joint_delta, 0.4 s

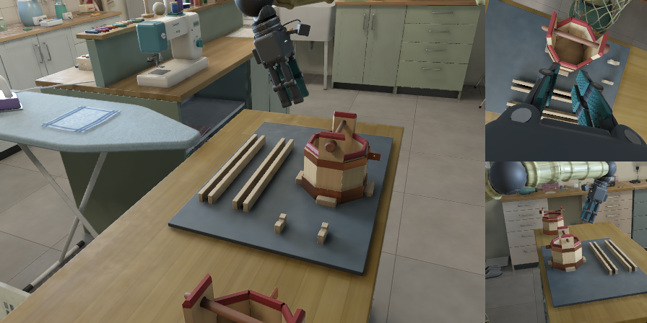R joints 118 40 60 74 -53 -104 37, 801 -320 236, -39 6 -92, 14 99 0, 32. Torso joints 596. Camera 670 530 532, 26 -84 -48, -96 -27 -5

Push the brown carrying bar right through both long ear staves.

R553476446478547489477513
